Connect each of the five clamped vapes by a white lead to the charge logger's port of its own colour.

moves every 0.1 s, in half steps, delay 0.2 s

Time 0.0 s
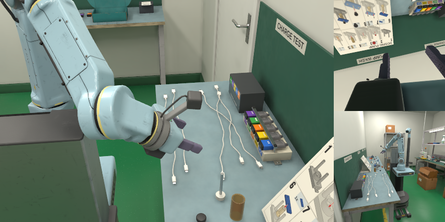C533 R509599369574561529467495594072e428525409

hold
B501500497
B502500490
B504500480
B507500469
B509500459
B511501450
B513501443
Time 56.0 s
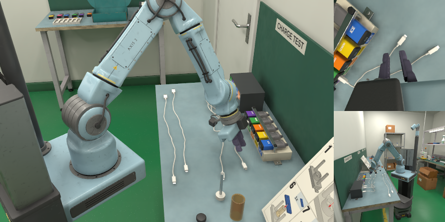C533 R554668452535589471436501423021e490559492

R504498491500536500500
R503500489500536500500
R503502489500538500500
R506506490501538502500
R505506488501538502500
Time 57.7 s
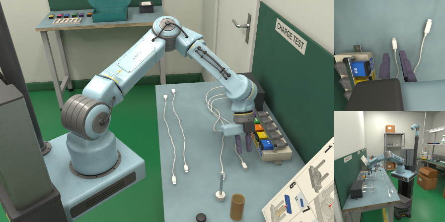C533 R557671447509589455402500481021e493592516

R498544484500510500500
R500538485
R501524489
R500510494
hold
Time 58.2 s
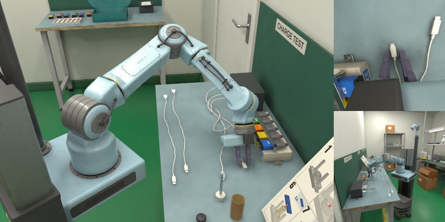C533 R556680443506589455401500487021e498598515

hold
R500500500500500500479
hold
hold
hold
hold
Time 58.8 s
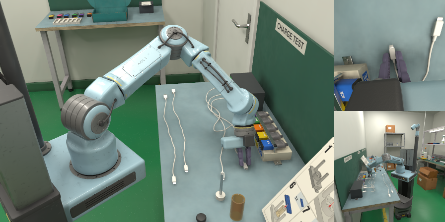C533 R557681443506589455401500487011e498598515

hold
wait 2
R501488502500498500500
R501474502500494500500
R499468504500484500500
R502468508500472500500
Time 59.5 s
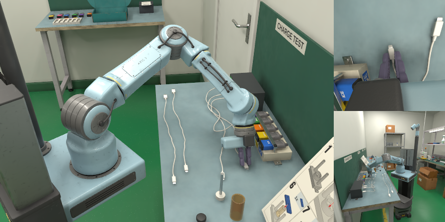C533 R557678444507589455401500485011e497596515

R503468512500464500500
R501468512500462500500
R502468514500462500500
R502472516500462500500
R501476518500462500500e480442472
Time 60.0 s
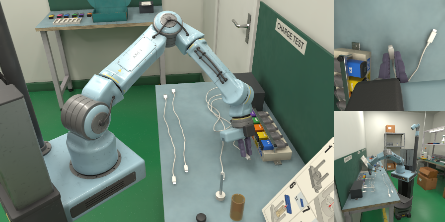C533 R557669447521589460411500455011e492580511

R497480521500462500500
R496486526500460500500
R497488528500462500500
R496494532500462500500
R492498533500462500500
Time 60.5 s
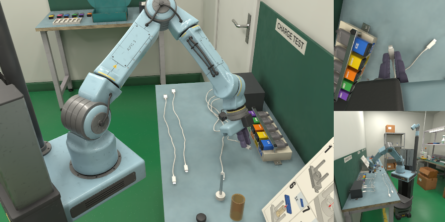C533 R557665452533589469431500428011e487564501

R494500533500462500500
R498504532500462500500
R503508528500462500500
R505510526500462500500
R509512527500460500500
